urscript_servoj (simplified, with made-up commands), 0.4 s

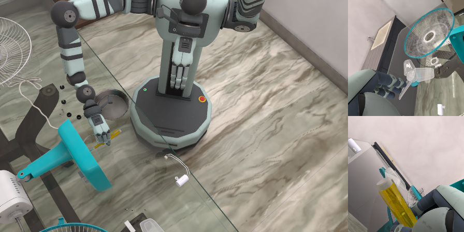R joints 111 46 15 98 -37 8 -80, 582 -226 57, 45 28 -85, 69 50 53, 0, tips 13 33 103, 15 40 103, 5 39 51, -9 36 47. L joints 156 -3 63 73 72 -36 -15, 484 -18 423, 0 0 -100, -100 0 0, 81, tips 13 10 103, 18 -89 104, 3 -89 105, -11 -90 102. Torso joints 637. Camera 1059 -28 1133, -51 3 -86, -13 99 11
right: servoj([1.9440, 0.8030, 0.2630, 1.7066, -0.6529, 0.1394, -1.4012])
right: rq_move(255)
right: set_thumb([0.013, 0.033, 0.103])
right: set_index([0.015, 0.040, 0.103])
right: set_middle([0.005, 0.039, 0.051])
right: set_ring([-0.009, 0.036, 0.047])
left: servoj([2.7304, -0.0586, 1.0992, 1.2674, 1.2495, -0.6359, -0.2654])
left: rq_move(0)
left: set_thumb([0.013, 0.010, 0.103])
left: set_index([0.018, -0.089, 0.104])
left: set_middle([0.003, -0.089, 0.105])
left: set_ring([-0.011, -0.090, 0.102])
set_torso([0.637])

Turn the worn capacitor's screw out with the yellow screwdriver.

right: servoj([2.1246, 0.6322, 0.1989, 1.6934, -0.2988, 0.0247, -1.2009])
right: set_thumb([0.018, 0.059, 0.089])
right: set_index([0.020, 0.018, 0.088])
right: set_middle([0.005, 0.038, 0.053])
left: servoj([2.7298, -0.0617, 1.0981, 1.2636, 1.2494, -0.6374, -0.2665])
